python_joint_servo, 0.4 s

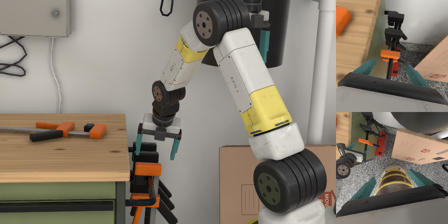R joints -22 10 -1 79 -8 94 21, 510 -58 1276, 0 0 -100, 0 -100 0, 110. L joints 0 26 -2 110 0 16 -35, 678 148 968, 46 -12 -88, -49 -86 -14, 99. Camera -753 1002 1566, 82 -51 -27, -52 -85 3
right.servo_j([-0.380, 0.183, -0.010, 1.372, -0.148, 1.643, 0.363])
right.gripper.move(0.110)
left.servo_j([-0.007, 0.460, -0.028, 1.927, -0.004, 0.274, -0.608])
left.gripper.move(0.099)

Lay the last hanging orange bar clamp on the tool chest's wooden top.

left.servo_j([0.083, 0.483, 0.051, 1.936, 0.067, 0.225, -0.626])
